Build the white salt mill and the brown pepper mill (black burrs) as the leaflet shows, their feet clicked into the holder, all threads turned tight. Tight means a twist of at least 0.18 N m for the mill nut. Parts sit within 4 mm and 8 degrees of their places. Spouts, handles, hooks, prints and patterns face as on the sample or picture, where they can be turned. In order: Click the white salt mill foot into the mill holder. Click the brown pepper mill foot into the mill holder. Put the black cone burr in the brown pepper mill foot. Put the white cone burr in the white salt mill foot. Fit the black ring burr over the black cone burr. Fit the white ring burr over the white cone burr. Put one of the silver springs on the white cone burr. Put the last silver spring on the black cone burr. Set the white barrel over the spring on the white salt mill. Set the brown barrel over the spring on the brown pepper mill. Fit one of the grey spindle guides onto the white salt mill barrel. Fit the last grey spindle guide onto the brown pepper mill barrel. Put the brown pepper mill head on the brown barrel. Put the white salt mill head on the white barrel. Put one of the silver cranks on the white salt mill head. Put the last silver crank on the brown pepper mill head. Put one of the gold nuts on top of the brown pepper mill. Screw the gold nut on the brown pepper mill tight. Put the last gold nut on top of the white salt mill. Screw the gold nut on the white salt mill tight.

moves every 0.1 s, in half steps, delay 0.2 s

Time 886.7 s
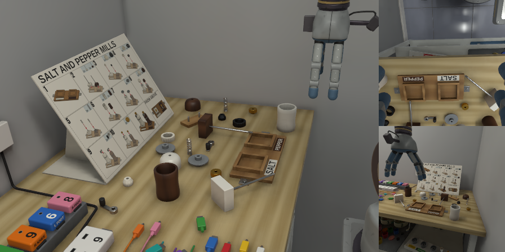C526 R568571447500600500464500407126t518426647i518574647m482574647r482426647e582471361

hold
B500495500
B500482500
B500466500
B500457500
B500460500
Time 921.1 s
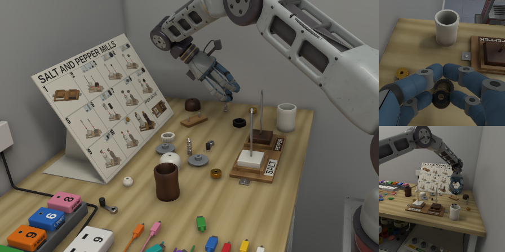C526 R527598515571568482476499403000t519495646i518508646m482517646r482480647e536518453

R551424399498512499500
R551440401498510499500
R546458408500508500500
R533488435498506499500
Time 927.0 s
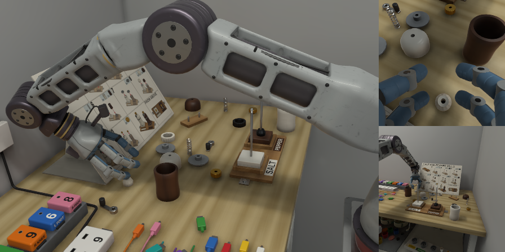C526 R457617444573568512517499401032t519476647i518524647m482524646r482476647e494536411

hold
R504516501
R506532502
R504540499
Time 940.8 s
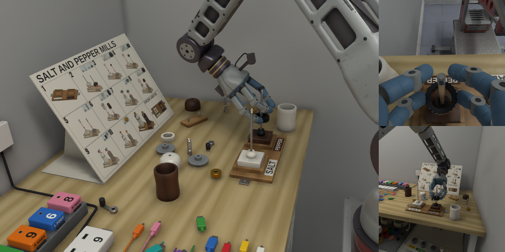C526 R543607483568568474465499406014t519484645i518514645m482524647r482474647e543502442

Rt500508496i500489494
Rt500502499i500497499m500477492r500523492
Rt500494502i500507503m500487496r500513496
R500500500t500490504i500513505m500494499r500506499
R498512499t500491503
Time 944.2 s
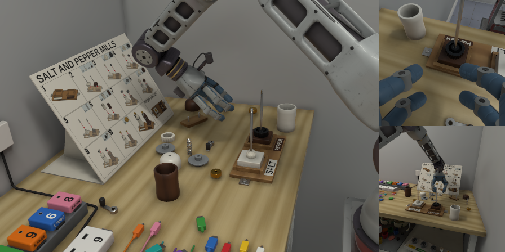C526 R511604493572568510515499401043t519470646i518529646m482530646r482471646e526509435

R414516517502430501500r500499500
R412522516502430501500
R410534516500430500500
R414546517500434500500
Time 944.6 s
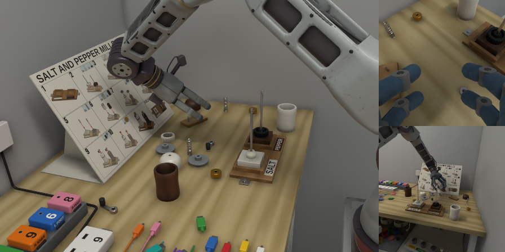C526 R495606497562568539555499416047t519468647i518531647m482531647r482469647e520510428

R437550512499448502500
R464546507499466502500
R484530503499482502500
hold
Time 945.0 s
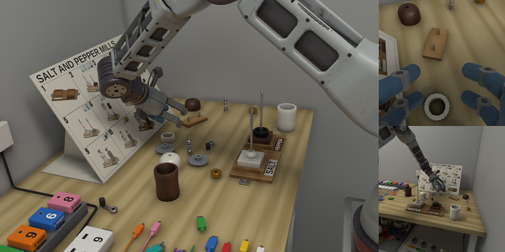C526 R478616501540568561585498447047t519468646i518531647m482531647r482469647e516512425

hold
hold
hold
hold
R504514499
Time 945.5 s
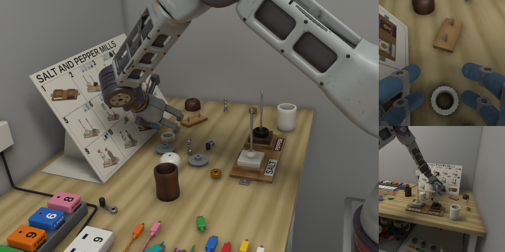C526 R477617501537569562586499450047t519468646i518531647m482531647r482469647e516512425

R507528498
R504534499
R503528499t500501500i500498500m500498500r500502500
R500518500t500505500i500494500m500495500r500506500
R500508500502500501500t500508500i500491500m500491500r500509500
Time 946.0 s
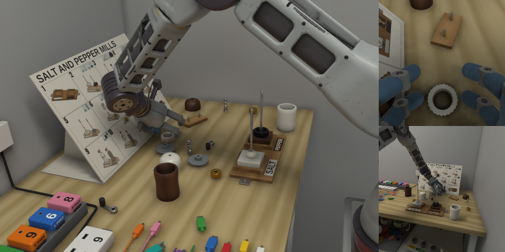C526 R478622501537569562586499450047t519468646i518531647m482531647r482469647e514515426

R500504500t500511500i500489500m500489500r500511500
Rt500503500i500498500m500498500r500502500
Rt500502499i500494498m500493498r500509498
Rt500506497i500488495m500485495r500517494
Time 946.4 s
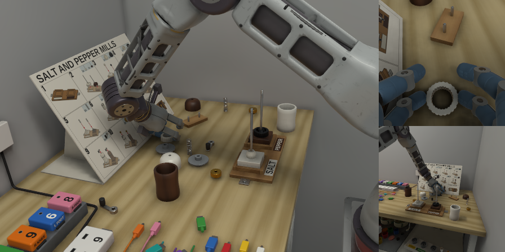C526 R478624501537568563586500450028t519478646i518522647m482525647r482473648e514515426

Rt500514495i500479491m500476491r500526490
Rt500512495i500482492m500476491r500526490
Rt500507497i500489496
Ri500497499
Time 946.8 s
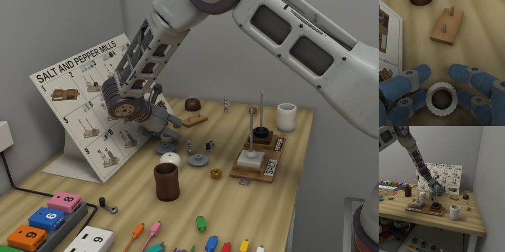C526 R478624501537568563586500450006t519486643i518508641m482524646r482475646e514515426

Ri500500501
Rt500494502i500508503m500486495r500516495
Rt500493503i500510504m500488496r500513496
Rt500499500i500501500m500479492r500522492
Rt500505498i500494497m500476491r500525491
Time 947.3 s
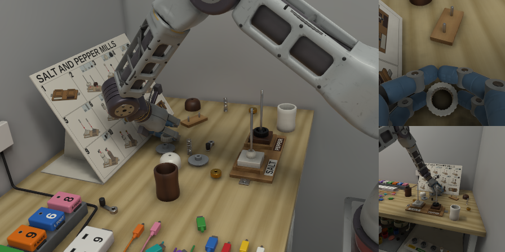C526 R478624501537568563586500450007t519485643i518508641m482525646r482475646e514515426

hold
R500500500i500495498r500524491
R500484500498502499500t500501500
R503462497498506499500i500499500
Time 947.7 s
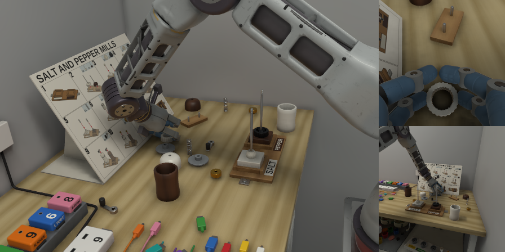C526 R478624501537568563586500450000t519489641i518504639m482525646r482475646e514515426

R517428487500516500500
R532402473500528500500
R549386462500540500500
R559386452501548498500
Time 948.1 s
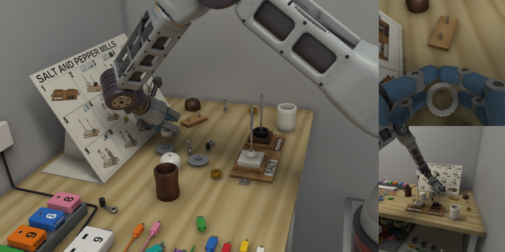C526 R481614499542568560582499443000t519489642i518503639m482525646r482475646e518509424

R567390445501556498500
R573394440501560498500
R578400440500562500500
R581404437498564499500
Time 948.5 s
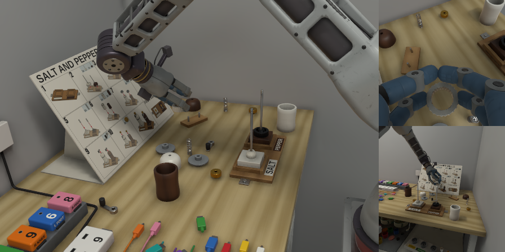C526 R493591488559568543559500419000t519489642i518503639m482525646r482476646e527499419

R585412432498564499500
R590420427499564497500
R595436425499562497500
R595458425499556497500
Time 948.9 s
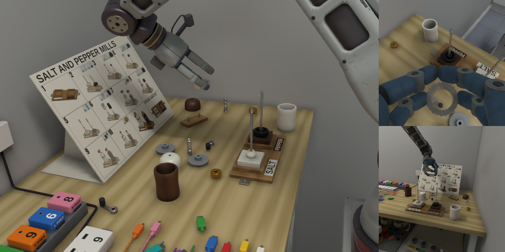C526 R510573474571569514520499402000t519489642i518503639m482525646r482476646e538490416

R584494434501548498500
R565532446501540498500
R543574466498536499500
R529600478498532499500
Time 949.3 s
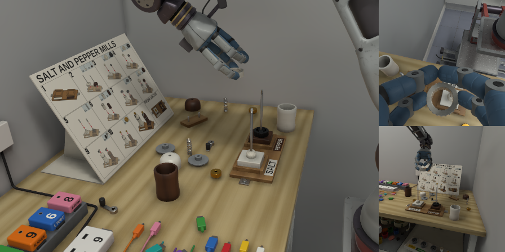C526 R528567459572568488483500401000t519489642i518503639m482525646r482476646e549483413

R514606490498522499500
R506594496500510500500
R500588500
R500586500
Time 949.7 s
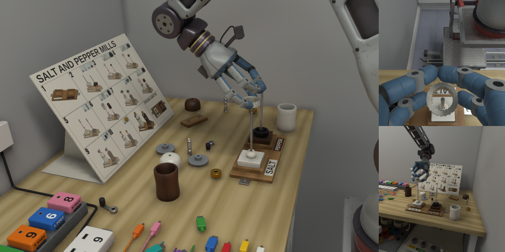C526 R533588455569567473465499406000t519489642i518503639m482525646r482476646e545488421

R500580500
R500568500
R500548500
R500532500
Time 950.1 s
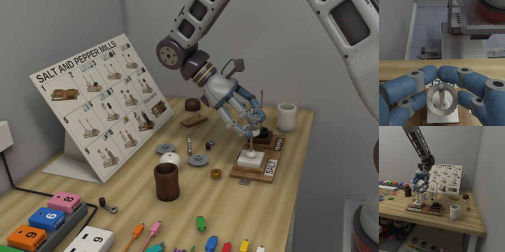C526 R533603455569567473465499406000t519489642i518503639m482525646r482476646e539494427

R500516500
hold
hold
hold
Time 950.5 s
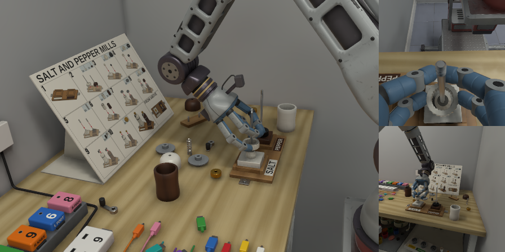C526 R533609455569568474465499406000t519489642i518503639m482525646r482476646e537496428

R500516500
R500530500
R500534500
R502524501
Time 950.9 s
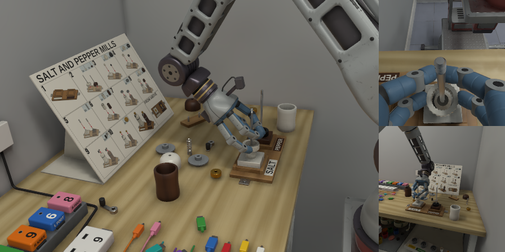C526 R533612455569568474465499406000t519489642i518503639m482525646r482476646e536498429

R500514500
hold
hold
hold
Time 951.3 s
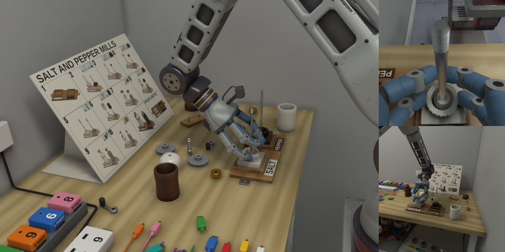C526 R533615455569568474465499406000t519489642i518503639m482525646r482476646e535499431

hold
Rt500496501i500505502m500483494r500518494
Rt500486504i500518506m500496499r500504499
Rt500480505i500528507m500507501r500493501
Rt500482504i500525506m500508501r500491501
Ri500516502m500509500r500491500
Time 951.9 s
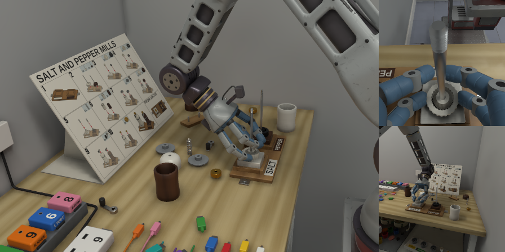C526 R533615455569568474465499406033t519474646i518522646m482527646r482473646e535499431

Rm500505500r500495500
Rm500502500r500499500
Rm500499500
Rm500499500
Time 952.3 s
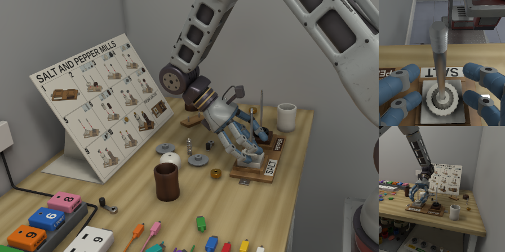C526 R533615455569568474465499406050t519467647i518533646m482533647r482467647e535499431

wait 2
R480492508
R459482515
R449480519
R454478516
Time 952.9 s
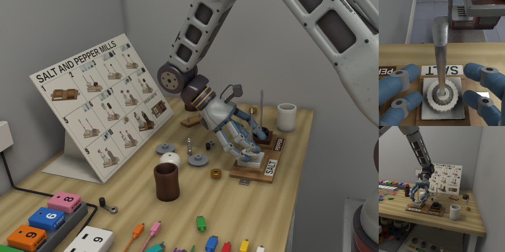C526 R529613456569568474465499406050t519467647i518533646m482533647r482467647e533500431

R458474517499498502500
R456464519501496504500t500502500i500498500m500498500r500502500
R447462526504492508500t500506500i500495500m500495500r500505500
R434464532504490512500t500509500i500492500m500492500r500509500
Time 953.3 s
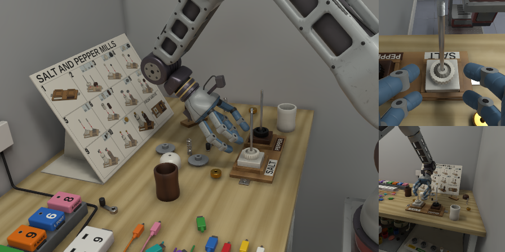C526 R520608460568569475466499406050t519467647i518533646m482533647r482467647e531501430

R424476542505486516500t500511500i500489500m500489500r500511500
R421492545504486518500t500506500i500489500m500489500r500511500
R428514543505486516500t500506500i500495500m500495500r500505500
R439530536504488514500t500501500r500501500
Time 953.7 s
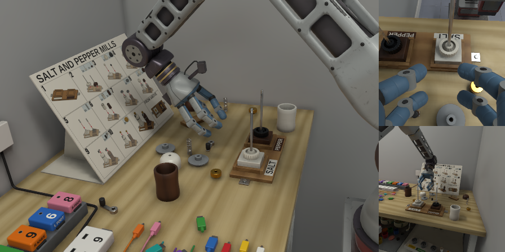C526 R505603468562576483475499403029t519478647i518523647m482523647r482478647e528503430

R460540524502490511500t500507498i500494498m500494498r500506498
R478540514502494507500t500501500i500499500m500498500r500502500
R494526506t500503499i500496499m500496499r500505499
R497512501501498503500t500498501i500501501m500501501r500499501
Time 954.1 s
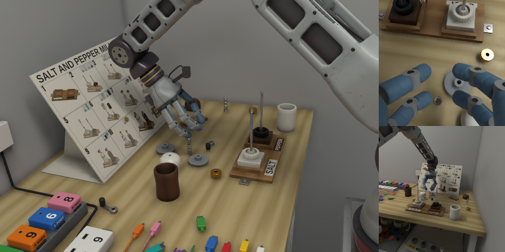C526 R496610474557581488481499402019t519483646i518518646m482518646r482483646e524509432

hold
hold
R501510504
R501522509
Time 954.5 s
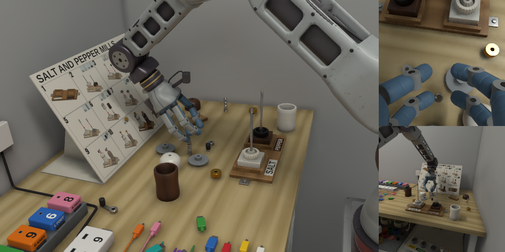C526 R495611474556582489482499402021t519482647i518519647m482519647r482482647e523509432

R501532509
R501532504
R500528500
R500522500t500502500i500498500m500498500r500502500
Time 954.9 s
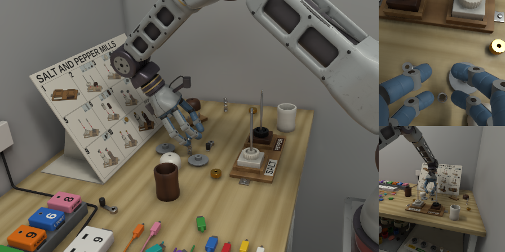C526 R496617475557582489482499402022t519481647i518519647m482519647r482482647e522512434

R500516500t500506500i500495500m500495500r500505500
R500510500
Rt500506500i500495500m500495500r500505500
Rt500506500i500495500m500495500r500505500
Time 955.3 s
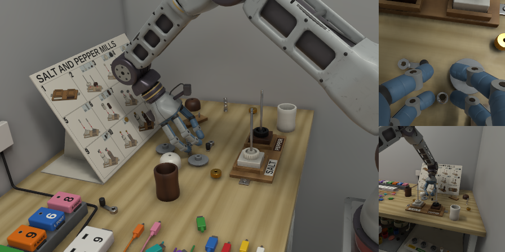C526 R496620475557582489482499402014t519486647i518515647m482515647r482485647e521514435

Rt500506500i500495500m500495500r500506500
Rt500506500i500495500m500500499r500501500
Rt500505500i500495500m500500499r500500499
Ri500495500
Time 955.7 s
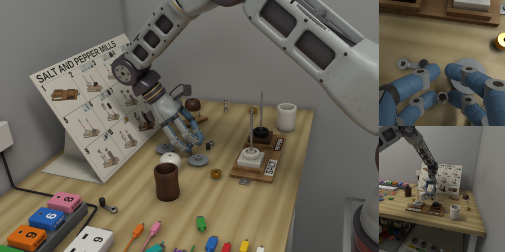C526 R496620475556582489482499402001t519493647i518510647m482513648r482487648e521514435

Rt500502499i500498499m500496499r500505498
Rt500506497i500492496m500490497r500512496
Rt500504498i500495497m500493498r500508498
Rr500507498
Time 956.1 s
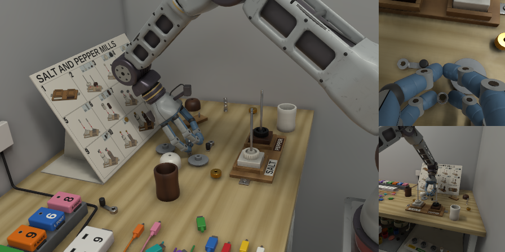C526 R496620475556582489482499402000t519495647i518508647m482513647r482488647e521514435

R500498500i500496498
R500484500
R503464499500502500500
R515434493500504500500
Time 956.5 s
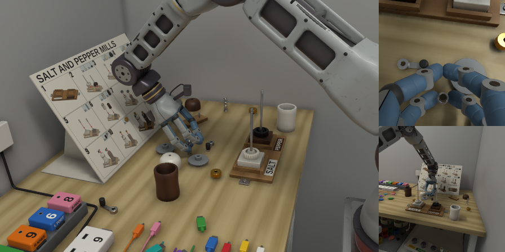C526 R496619475557582489482499402000t519495647i518508646m482513647r482488647e521513434

R530412485500506500500t500502498i500496498
R549396474500508500500
R562398466500510500500
R573400459500512500500
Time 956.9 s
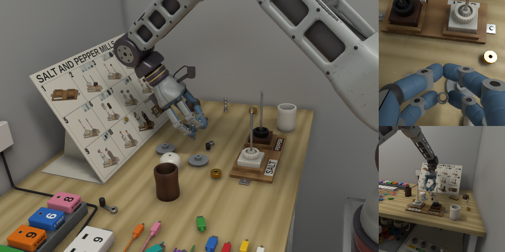C526 R501603472556582487478499402000t519495646i518508646m482513647r482488647e529503430

R578408457501512498500
R586414453499512497500
R588424452498510499500
R585440455498510499500
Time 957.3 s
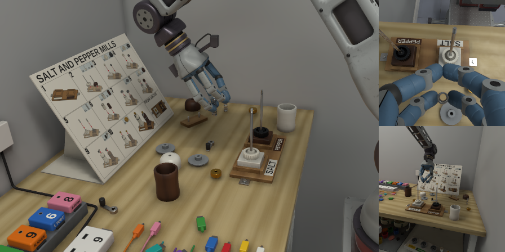C526 R517584463555582483471500404000t519495646i518508646m482513647r482488647e545487419

R577462461i500497499
R551490473501504498500
R529510484501504498500
R510516495
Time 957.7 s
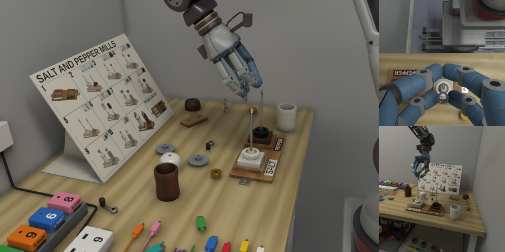C526 R532576455554582480466500406000t519495646i518508646m482513647r482488647e559479410

hold
hold
hold
R500508500
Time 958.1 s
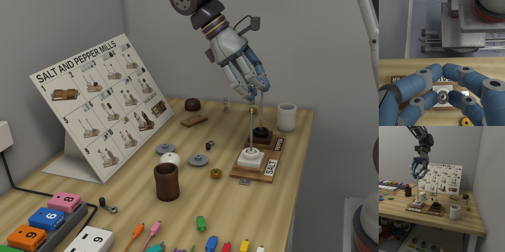C526 R533577455554582479465500406000t519495646i518508646m482513647r482488647e559479410

R499516502
R499520502
R500516500
hold
R500504500
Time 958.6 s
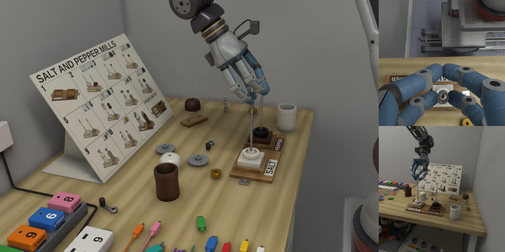C526 R533580455554582479465500406000t519495646i518508646m482513647r482488647e557480412

hold
hold
R500526500
R500556500
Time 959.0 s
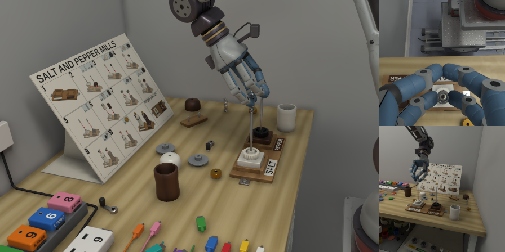C526 R533581455554582479465500406000t519495646i518508646m482513647r482488647e557480412

R500580500498500499500
R500584500
R500584500
R500576500
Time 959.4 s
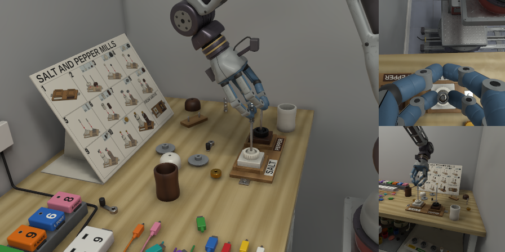C526 R533595455554581479465499406000t519495646i518508646m482513647r482488647e552484417

R500556500
R500534500t500502499m500494498
R500514500t500498499i500501499m500497498r500503498
Rt500490500i500508500m500503499r500497499
